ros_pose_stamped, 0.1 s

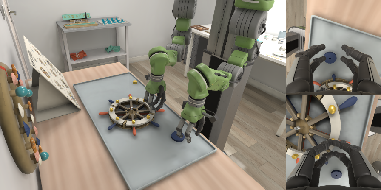R 422 67 59, 2 0 -100, -100 1 -2, 0, tips 19 -8 147, 18 3 143, -18 7 146, -18 -5 146. L 412 307 74, 1 0 -100, 97 25 1, 42, tips 19 29 147, 18 -29 147, -18 -29 147, -18 29 147. Base. Camera 881 723 630, -43 -72 -54, -87 50 3
right_pose: {position: {x: 0.4222, y: 0.0666, z: 0.0590}, orientation: {x: -0.704, y: 0.710, z: -0.006, w: 0.006}}
right_gripper: {position: 0.0000}
right_thumb: {thumb_x: 0.0191, thumb_y: -0.0077, thumb_z: 0.1472}
right_index: {index_x: 0.0184, index_y: 0.0031, index_z: 0.1427}
right_middle: {middle_x: -0.0184, middle_y: 0.0069, middle_z: 0.1463}
right_ring: {ring_x: -0.0184, ring_y: -0.0050, ring_z: 0.1464}
left_pose: {position: {x: 0.4115, y: 0.3072, z: 0.0736}, orientation: {x: 0.612, y: 0.791, z: 0.003, w: 0.001}}
left_gripper: {position: 0.0418}
left_thumb: {thumb_x: 0.0188, thumb_y: 0.0288, thumb_z: 0.1465}
left_index: {index_x: 0.0184, index_y: -0.0290, index_z: 0.1469}
left_middle: {middle_x: -0.0184, middle_y: -0.0290, middle_z: 0.1470}
left_ring: {ring_x: -0.0184, ring_y: 0.0288, ring_z: 0.1465}
base: {forward: 0.0000, left: 0.0000, turn_left: 0.000}

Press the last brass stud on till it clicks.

right_pose: {position: {x: 0.4209, y: 0.0645, z: 0.0455}, orientation: {x: -0.706, y: 0.709, z: 0.001, w: 0.001}}
right_thumb: {thumb_x: 0.0189, thumb_y: 0.0012, thumb_z: 0.1442}
right_index: {index_x: 0.0184, index_y: -0.0038, index_z: 0.1432}
right_middle: {middle_x: -0.0184, middle_y: -0.0011, middle_z: 0.1432}
right_ring: {ring_x: -0.0184, ring_y: 0.0037, ring_z: 0.1424}
left_pose: {position: {x: 0.4129, y: 0.3074, z: 0.0730}, orientation: {x: 0.612, y: 0.791, z: 0.001, w: 0.000}}
left_gripper: {position: 0.0419}
left_thumb: {thumb_x: 0.0188, thumb_y: 0.0283, thumb_z: 0.1465}
left_index: {index_x: 0.0184, index_y: -0.0291, index_z: 0.1468}
left_middle: {middle_x: -0.0184, middle_y: -0.0291, middle_z: 0.1469}
left_ring: {ring_x: -0.0184, ring_y: 0.0289, ring_z: 0.1465}
